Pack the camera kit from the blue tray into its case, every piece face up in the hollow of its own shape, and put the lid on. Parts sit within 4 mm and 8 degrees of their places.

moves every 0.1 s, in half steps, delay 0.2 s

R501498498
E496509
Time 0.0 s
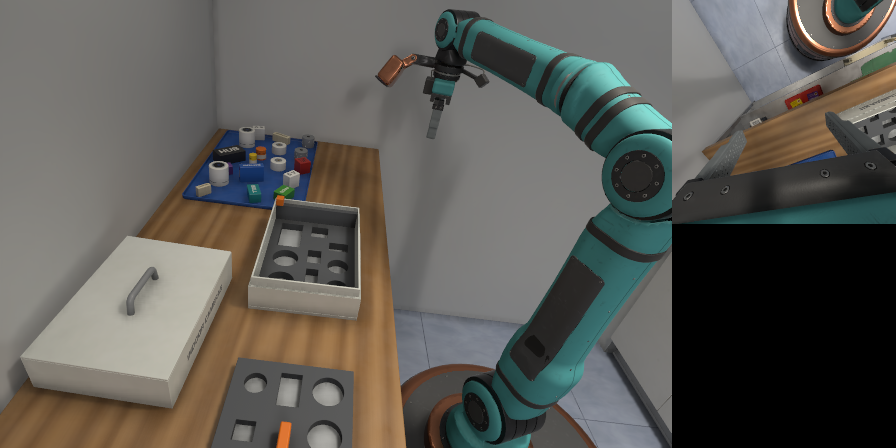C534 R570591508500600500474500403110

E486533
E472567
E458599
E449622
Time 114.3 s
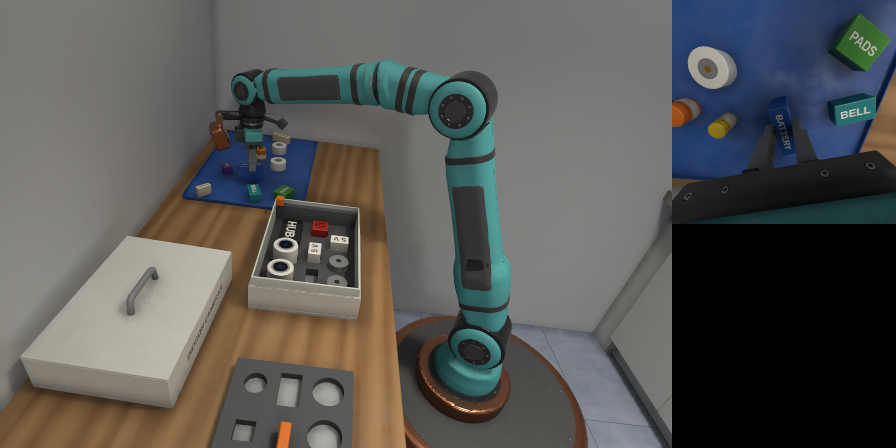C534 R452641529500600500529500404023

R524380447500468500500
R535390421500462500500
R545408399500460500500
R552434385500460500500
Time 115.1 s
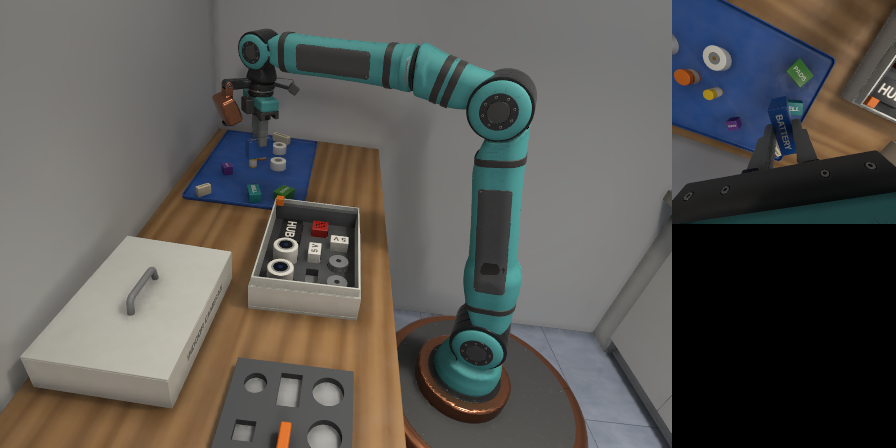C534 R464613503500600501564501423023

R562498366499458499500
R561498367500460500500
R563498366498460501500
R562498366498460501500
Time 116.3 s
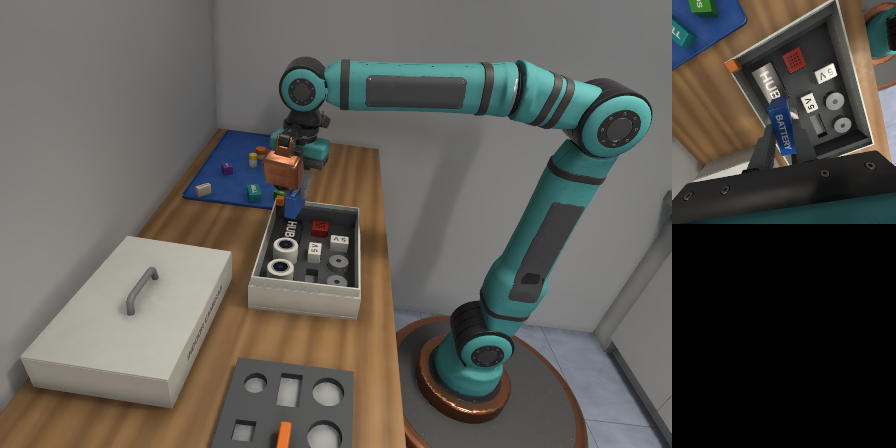C534 R492613439500600501598501480023

R546526400498482500500
R531532433498490500500
R516532465
R507522488
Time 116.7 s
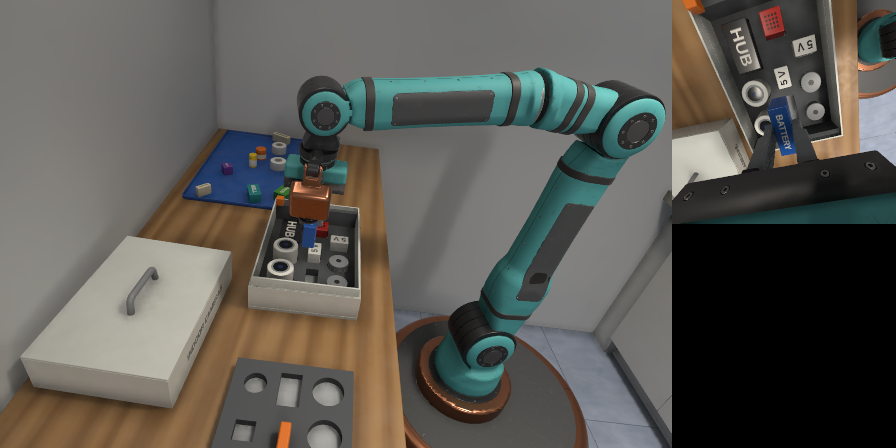C534 R501616421500600501600500495023

hold
R502502500
hold
hold
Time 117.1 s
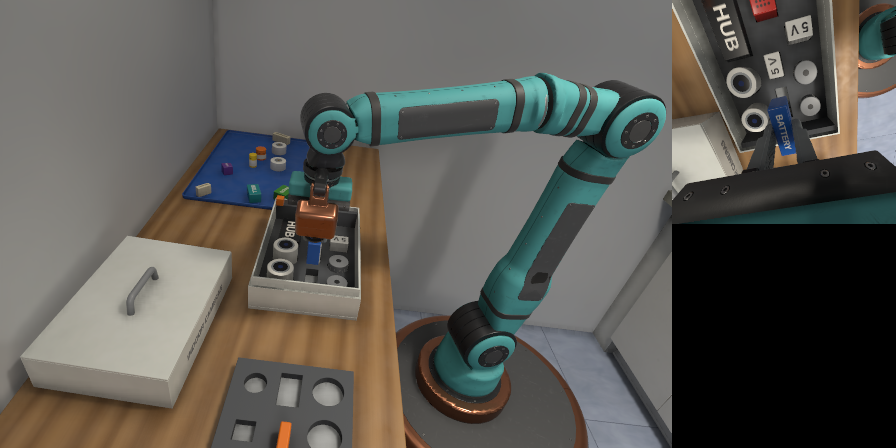C534 R502620418500600500600500497023

hold
hold
R502498502
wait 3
R504510502
R504528502
R504556502
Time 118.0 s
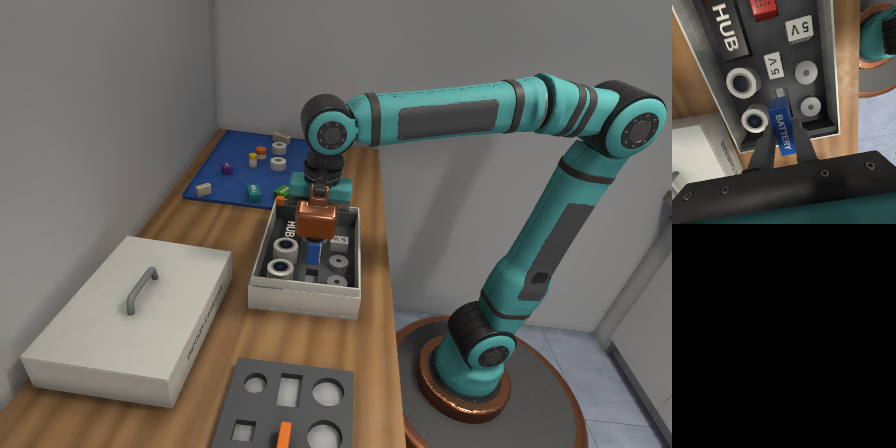C534 R502621418500600500600500497023

R504576500
R502580500
R502570500
R502556500
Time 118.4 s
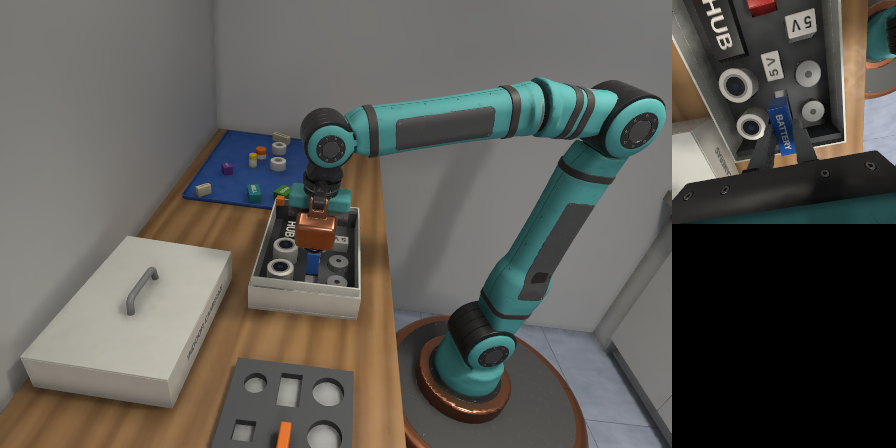C534 R502630418500600500600500496023

R502544500
R502536500
R502528500
R502518502
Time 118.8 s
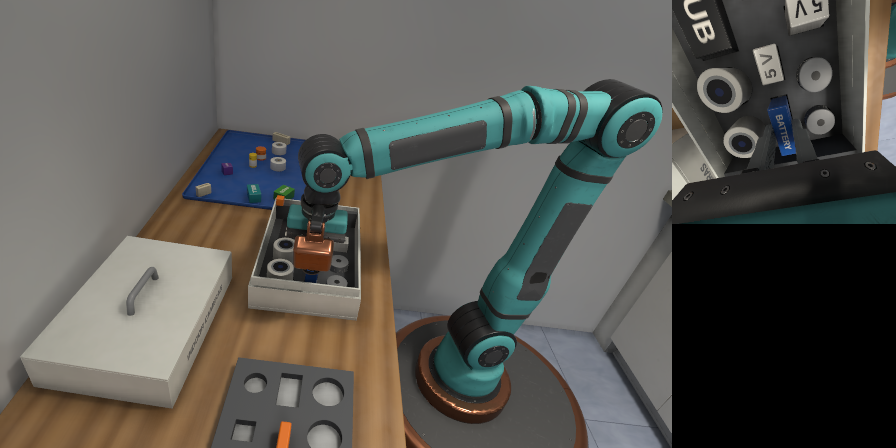C534 R502641418500600500600500497023

hold
hold
hold
R502498500
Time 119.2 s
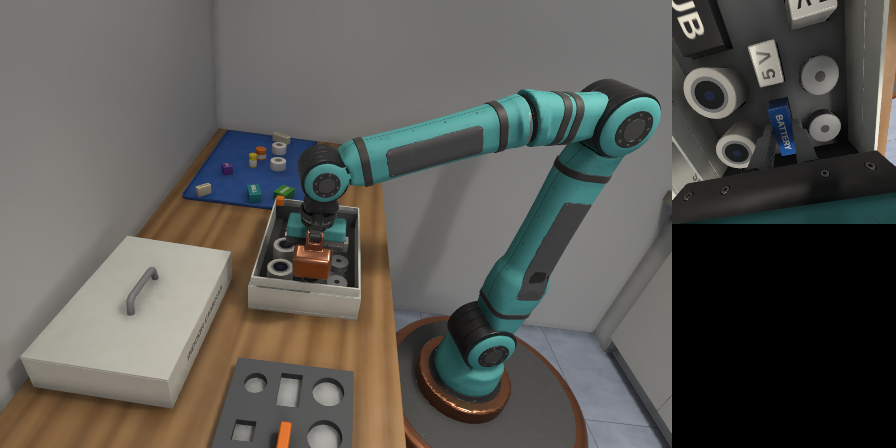C534 R502643418500600500600500497023

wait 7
R502498500500500500510
R502498500500500500506
hold
hold
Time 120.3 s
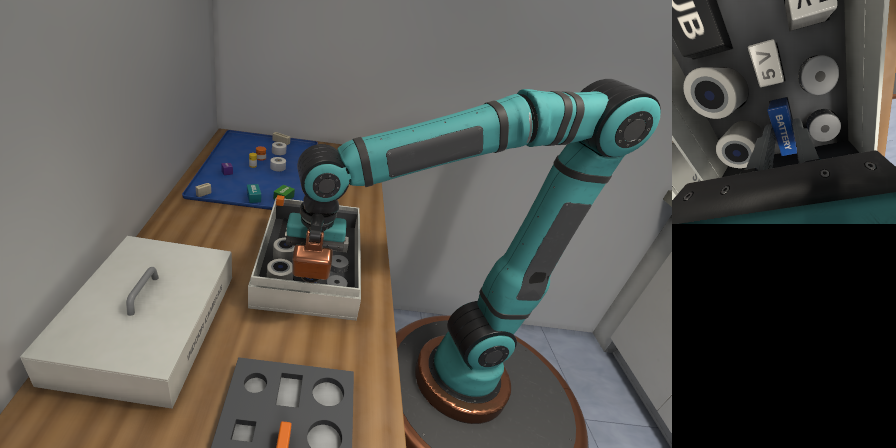C534 R502643418500600500600500497033

R502494502
R502484502
R502470500
R502448494
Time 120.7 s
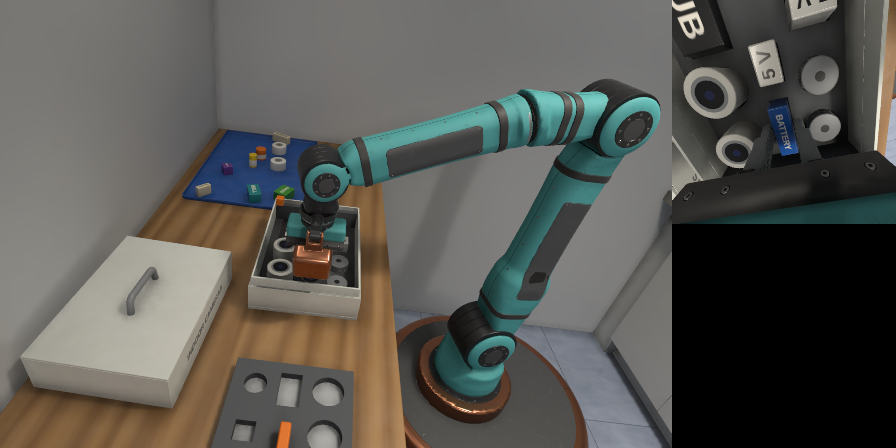C534 R502642418500600500600500497029

R501432480
R498428448
R497438414500500500511
R494454384
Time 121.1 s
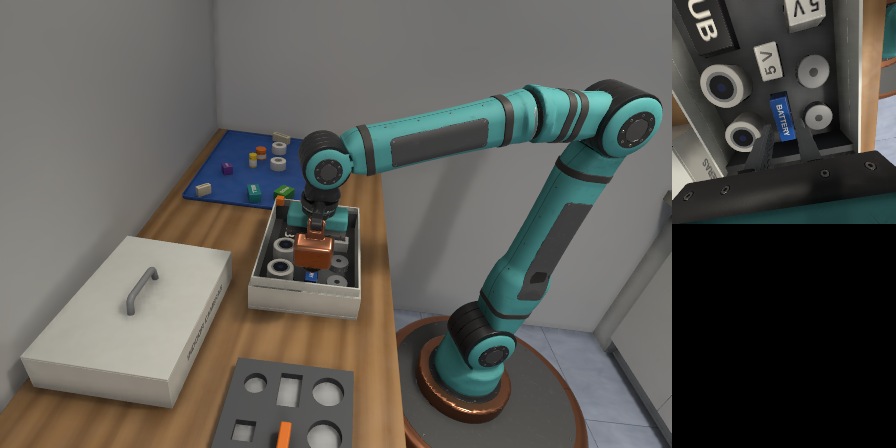C534 R502633415500600500600500497029

R493470368
R495482362500502500500
R493490360
R493496358
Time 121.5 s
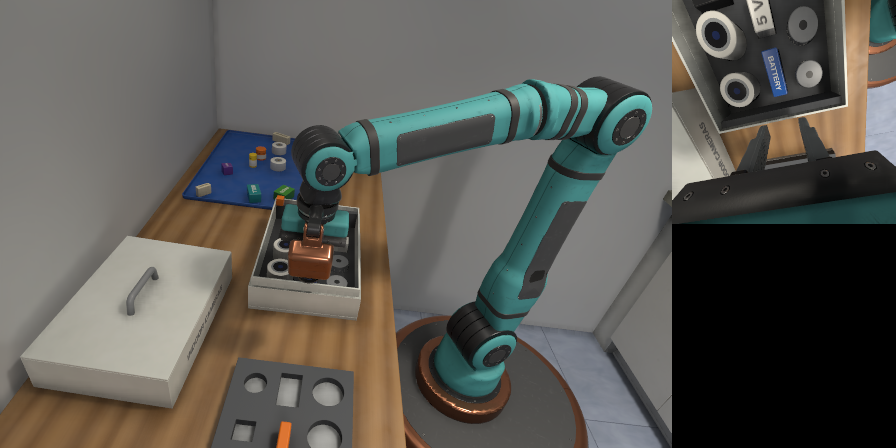C534 R501627395500600501600500496040

R494498358
R494498358
R494500360
R494500360
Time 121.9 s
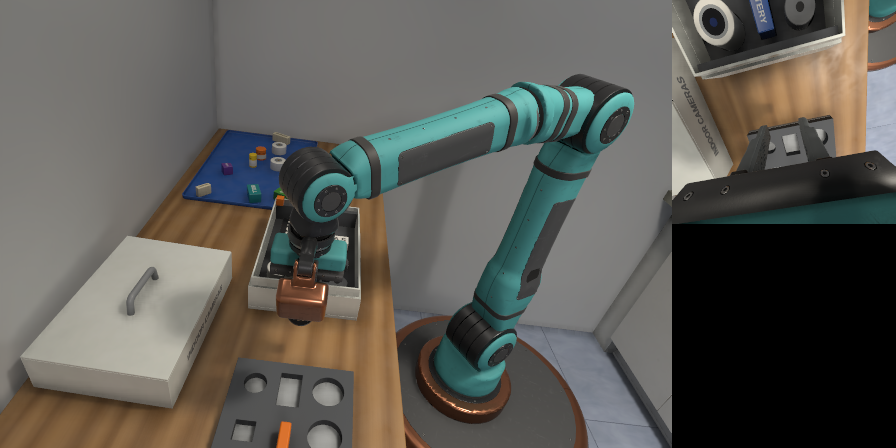C534 R499626369500600501600500496040

R492502360498502500500
R494506360
R494512364
R496522378
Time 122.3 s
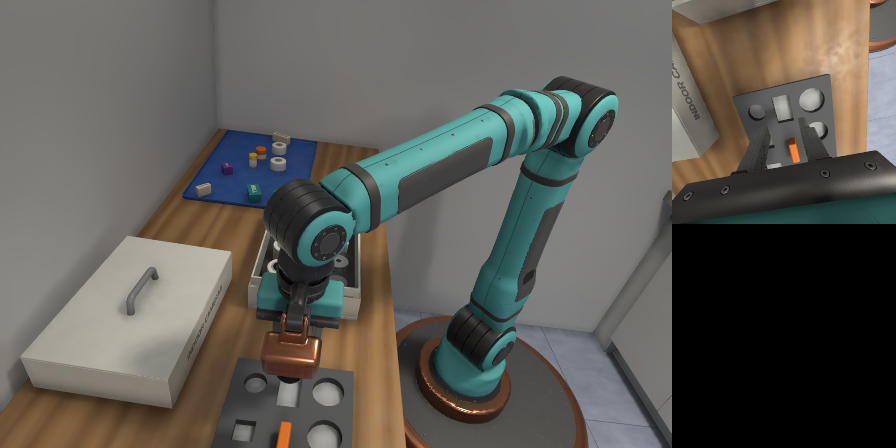C534 R498627346500600501600500495040

R495530400
R499534438
R500530470
R502518492
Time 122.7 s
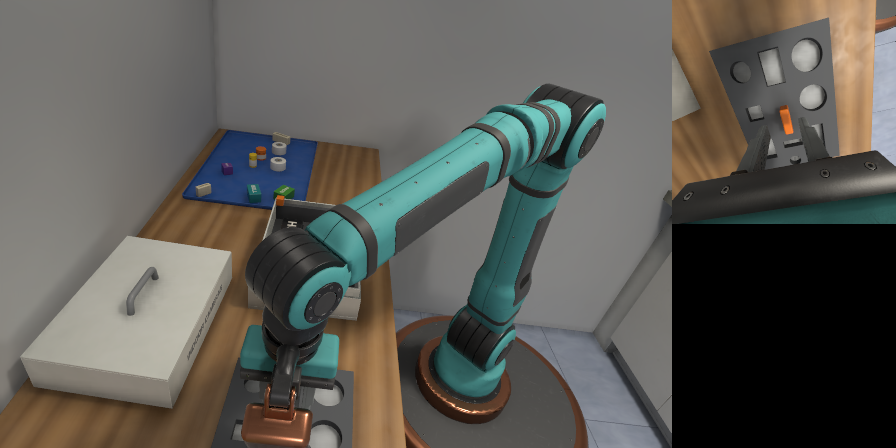C534 R497632331500600501600500495040

R502508498
hold
hold
hold
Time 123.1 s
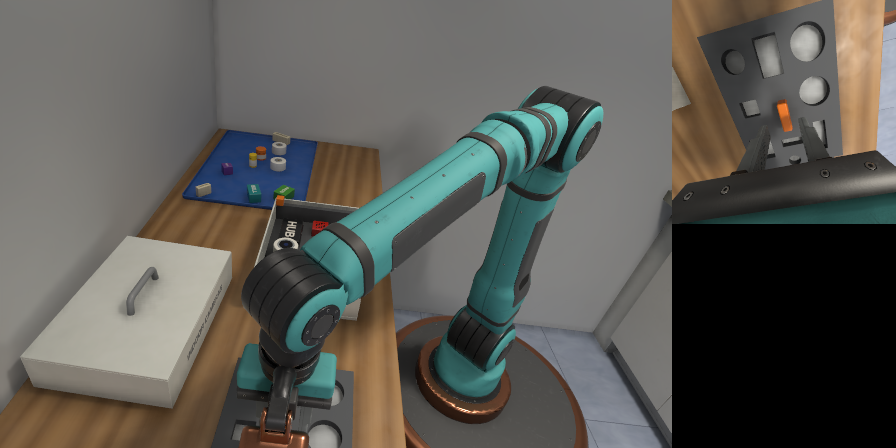C534 R497634330500600500600500495040

R502498502
R502510502
R502524502
R502536502
R504540502
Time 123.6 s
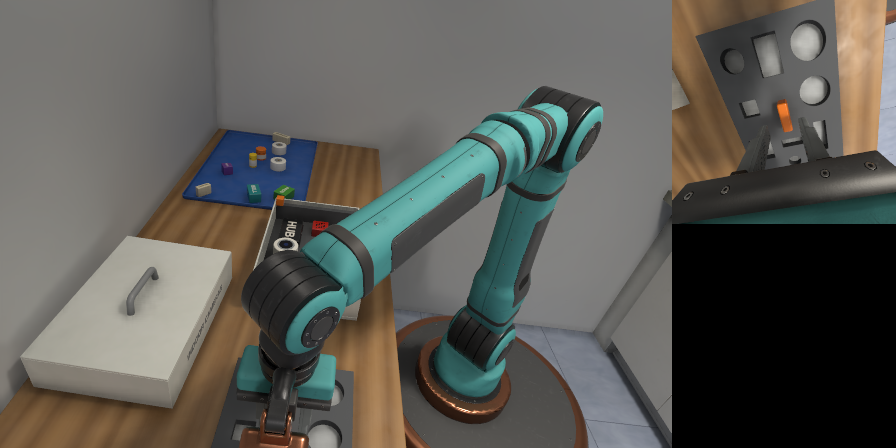C534 R496636330500600500600500495040

R504538502
R502534502
R502528502
R502524502
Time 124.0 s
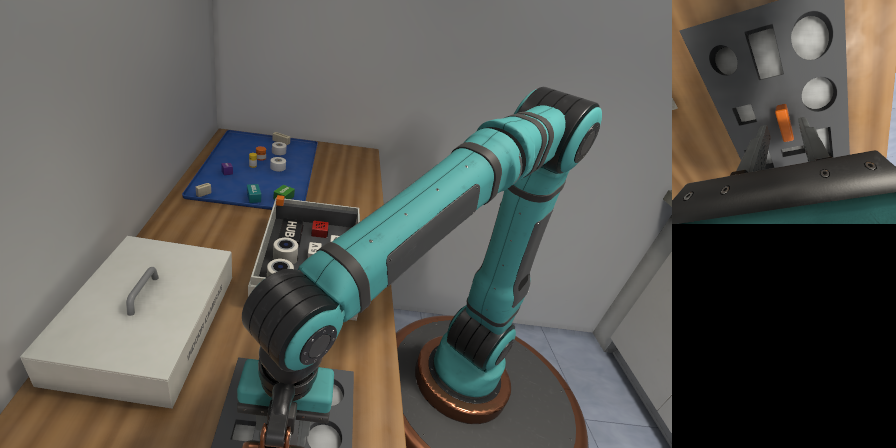C534 R497643330500600500600500495040

R502516502
hold
R502500500
hold
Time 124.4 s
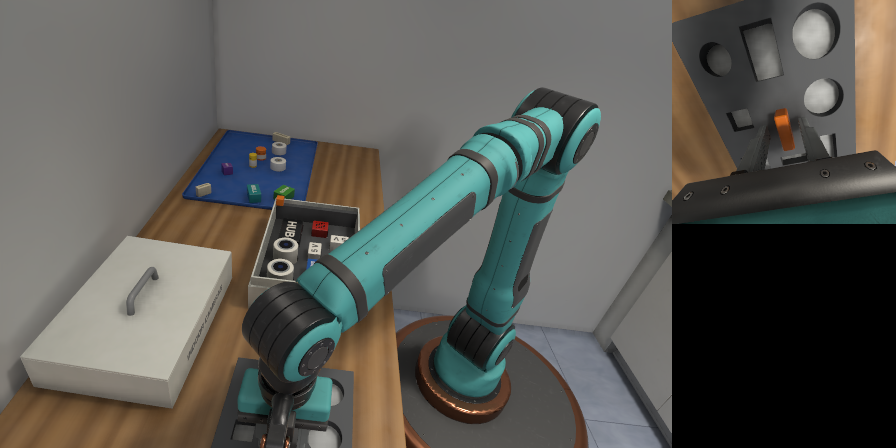C534 R497646330500600500600500495040

R502496500500500500471
hold
hold
hold
hold
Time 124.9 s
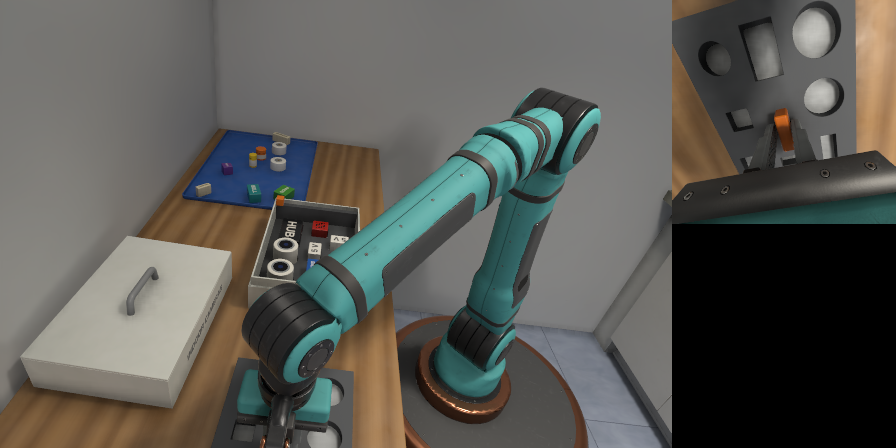C534 R497646330500600500600500495015

R502496502500500502495
R502496502500500502504
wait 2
R502484502
R502468502500502500500
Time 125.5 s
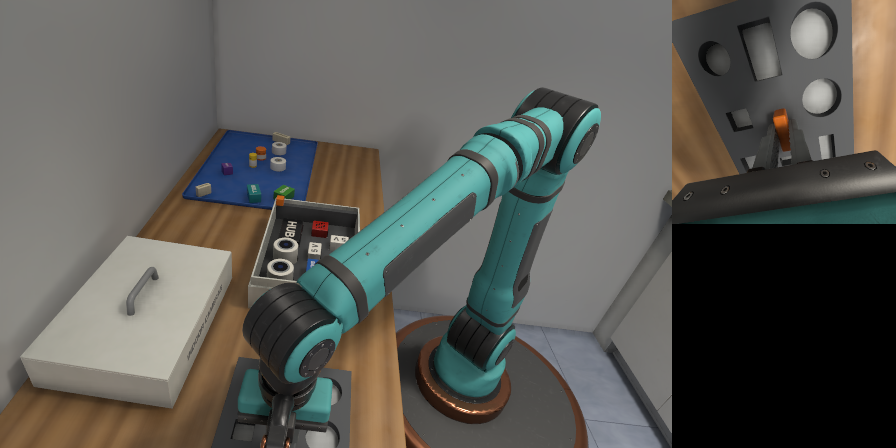C534 R497646330500600500600500495015

R502442504500510500500
R502424508500522500500
R503418512500534500500
R504424518500542500500
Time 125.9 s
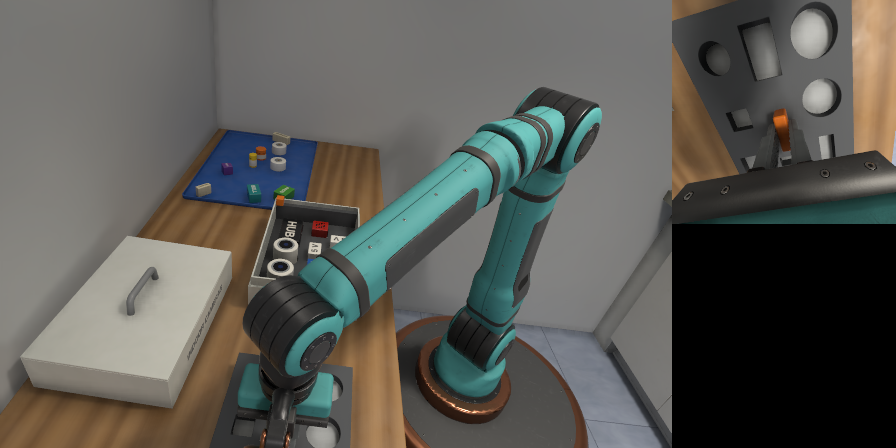C534 R497641330500600501600500492015

R503432522500546500500
R504438528500548500500
R504442534500548500500
R504448539500548500500
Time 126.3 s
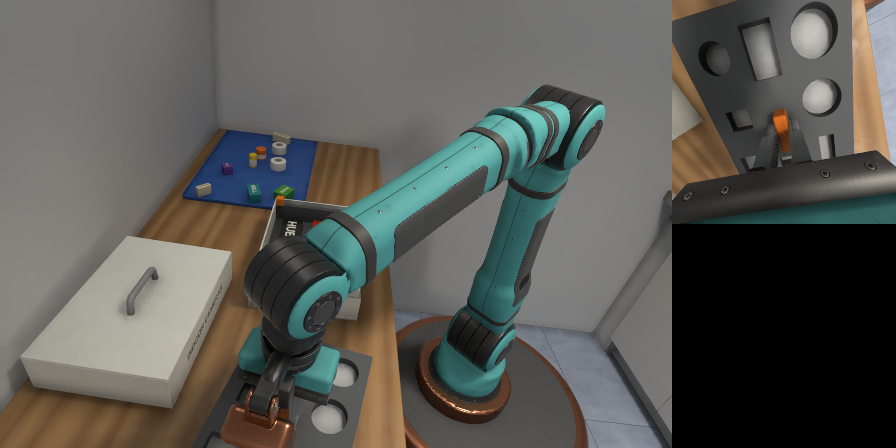C534 R497629333500600500595500469015

R505452544500550500500
R505456547500550500500
R504462552501550502500
R503468555501548502500
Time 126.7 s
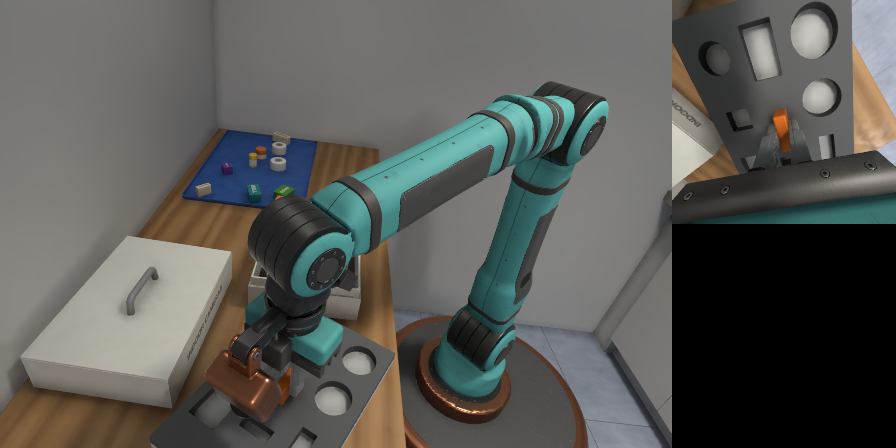C534 R497620340500600500580500440015

R504474560501548502500
R505476562500548500500
R506482563500550500500
R504486564500550500500
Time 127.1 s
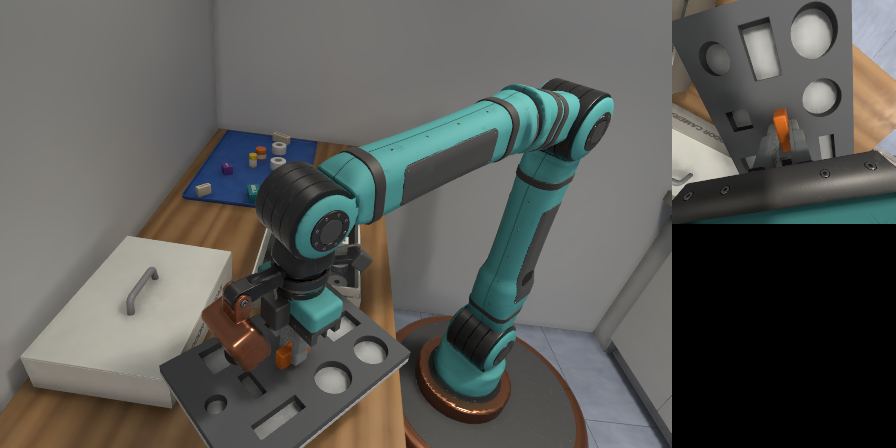C534 R497616348500600500563500423015

R505490563499548502500
R504492564499548502500
R504494563500548500500
R505496564502550501500
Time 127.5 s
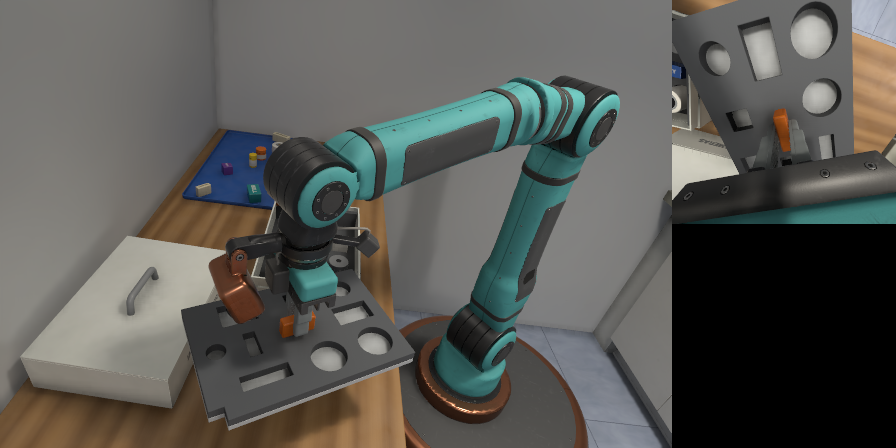C534 R498614358500600500539500408015

R506498564502548501500
R506496565502548500500
R505496563500548500500
R505498563500550500500
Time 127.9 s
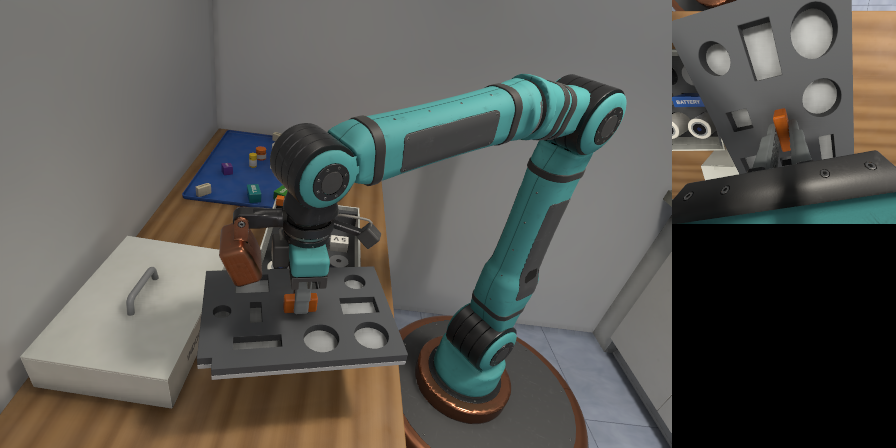C534 R498614370500600500508500400015

R503496562500550500500
R506494564500548502500
R505496564500548502500
R505498564500548500500
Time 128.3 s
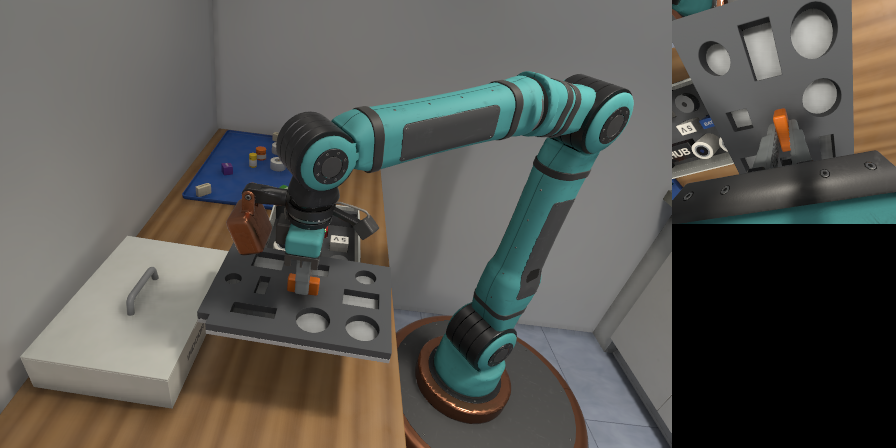C534 R498614379500600500483500401015

R504498565502550499500
R504496564502550499500
R504498564502548499500
R504498563500548500500
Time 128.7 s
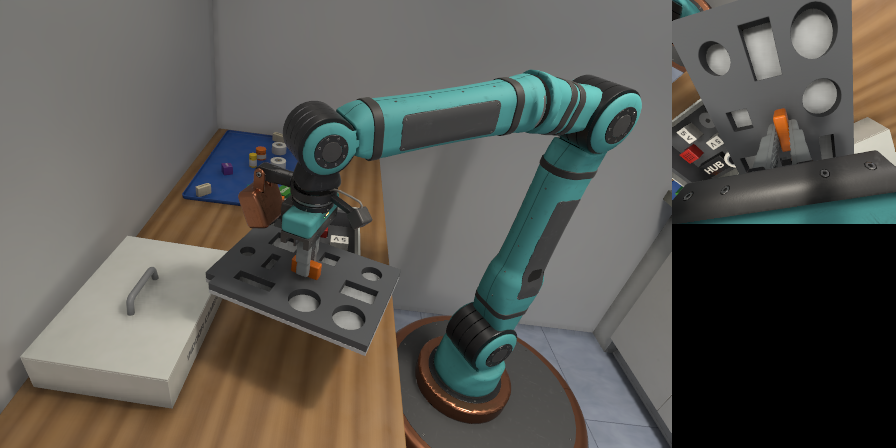C534 R499614391500600500453500412015

R505496565501548502500
R505496565501550502500
R506496563501550502500
R505498562500548500500
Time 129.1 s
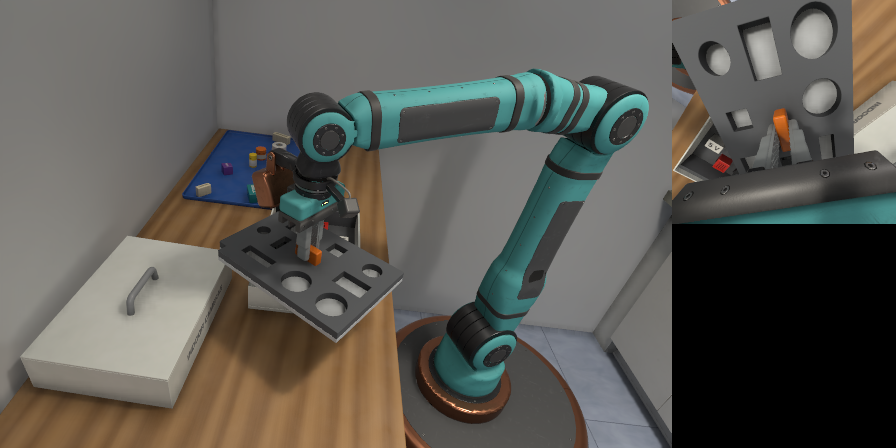C534 R499614400500600500433500426015

R505498563500548500500
R506498565500548500500
R506498564500550500500
R504498562502550501500
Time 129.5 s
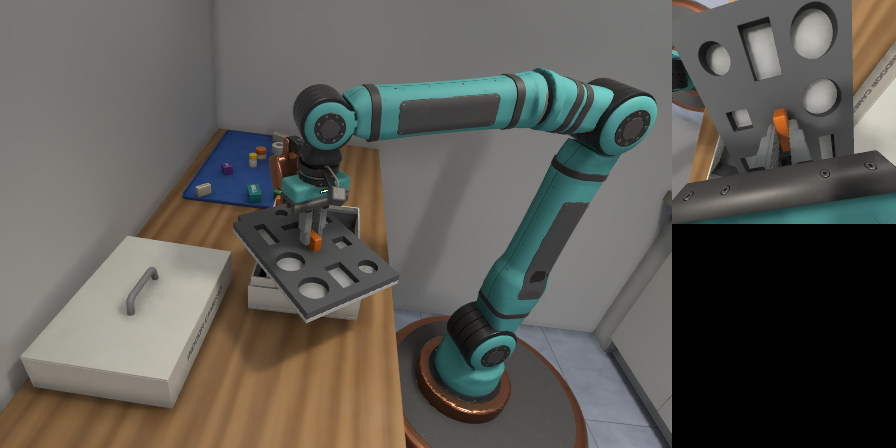C534 R500614410500600500415500448015

R503500563502548501500
R503502563502548501500
R505504566500548500500
R504506569500548500500
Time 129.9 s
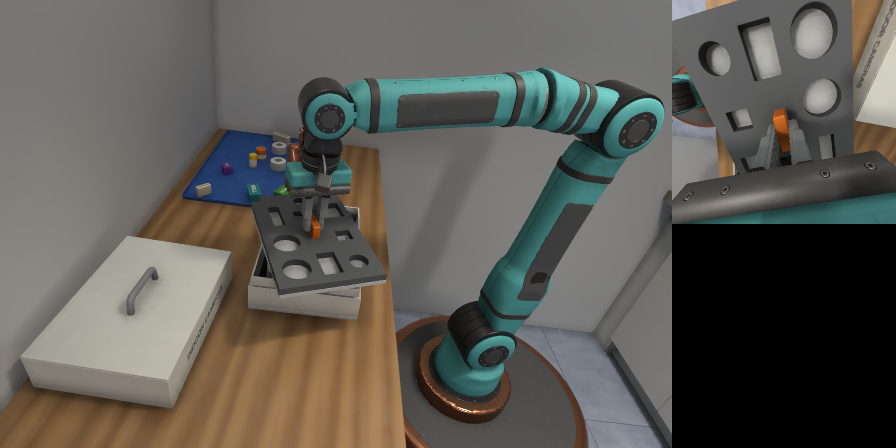C534 R500614421500600500404500474015

R506516576500538500500
R505524577502528500500
R504530558
R504530534
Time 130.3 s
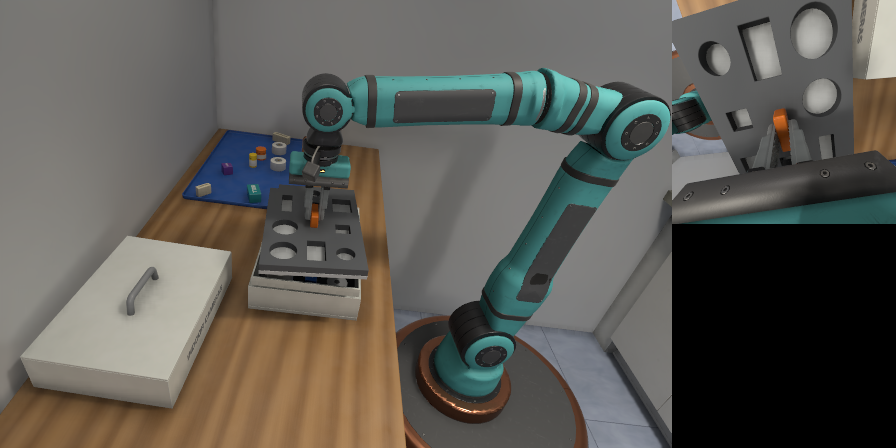C534 R501617434500600500400500500015

R502522514500502500500
R502510504
hold
hold
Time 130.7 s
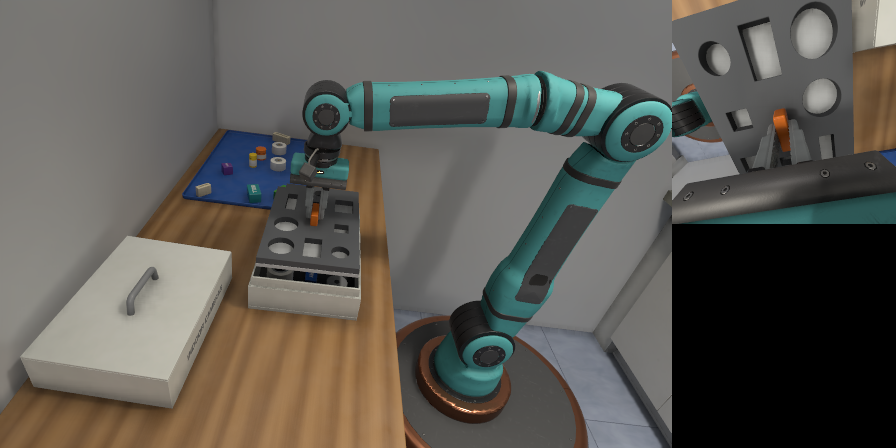C534 R501621438500600500400500503015

hold
R504500500
R504504500
R504508500
R502510500
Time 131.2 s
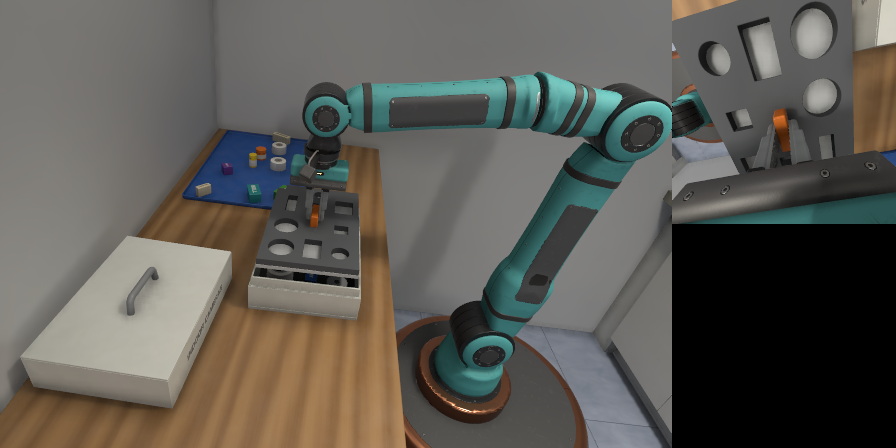C534 R501622438500600500400500503015

R502512500
R502512500
R502510500
R502510500
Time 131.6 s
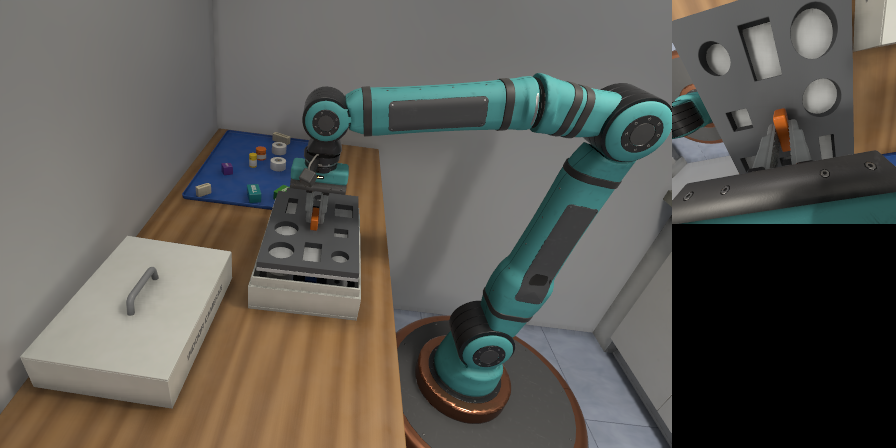C534 R501624438500600500400500503015

R502510500
R502512500
R502512500
R502512500
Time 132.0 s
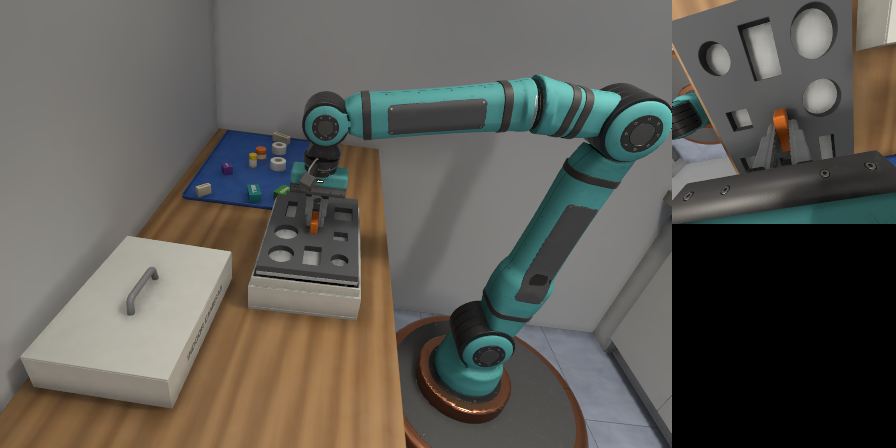C534 R501626438500600500400500503015

R502512500
R502510500
R502508500
hold
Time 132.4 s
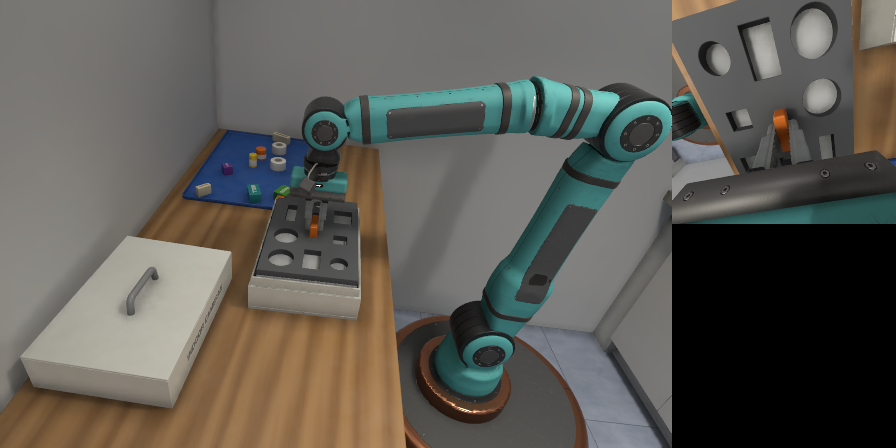C534 R501628438500600500400500503015

hold
hold
R502500500502502500511
hold
hold
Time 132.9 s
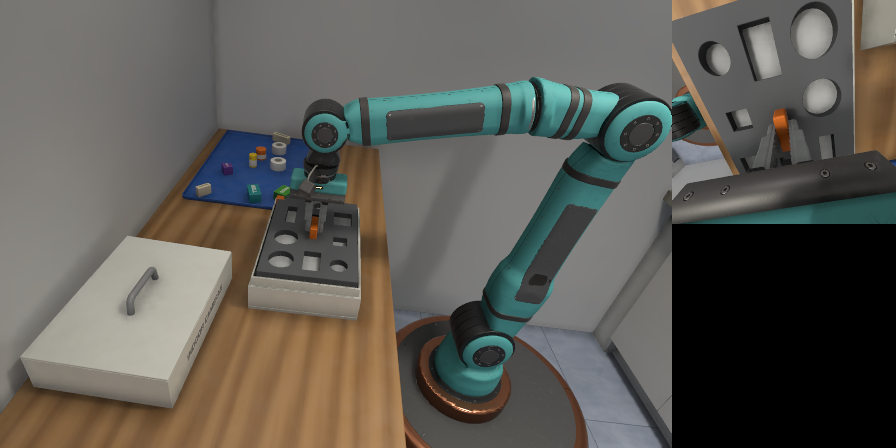C534 R501629438500600500400500504026

R502498500500500500500
R502490500
R502476500
R500460502
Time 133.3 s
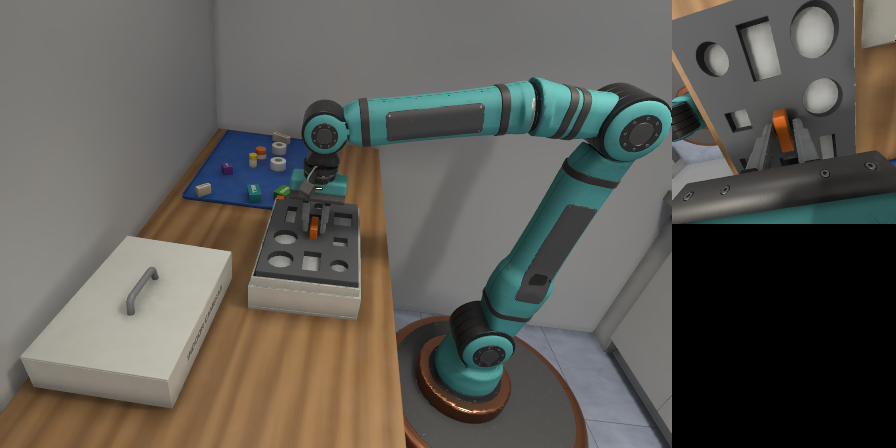C534 R501629438500600500400500504026

R498444508
R489440530
R472448563500498500500
R458462596500498500510
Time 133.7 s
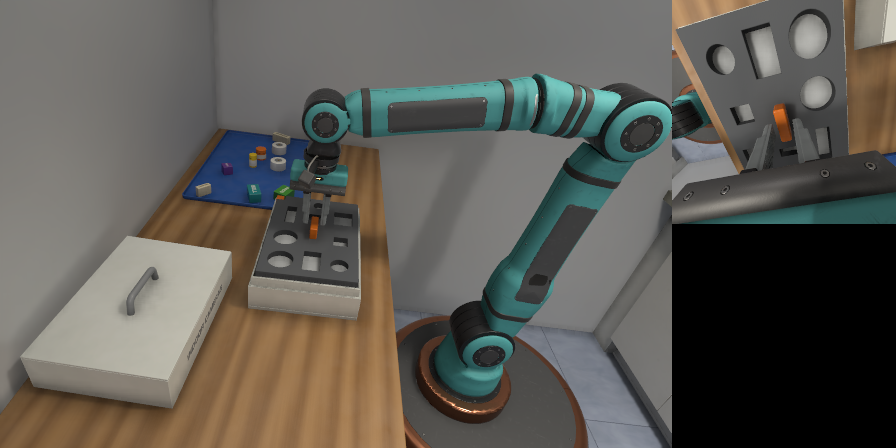C534 R500621440500600500400500504026

R446476618500496500500
R444486630
R444492634502496500500
R441496635502496500500
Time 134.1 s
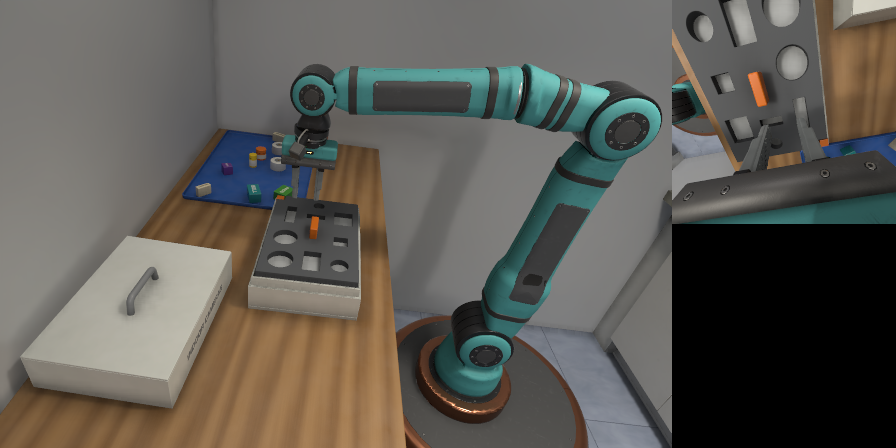C534 R492616457500600500400500502036

R440496637502496500500
R439498637502496500500
R441498638502496500500
R442500638500494502500
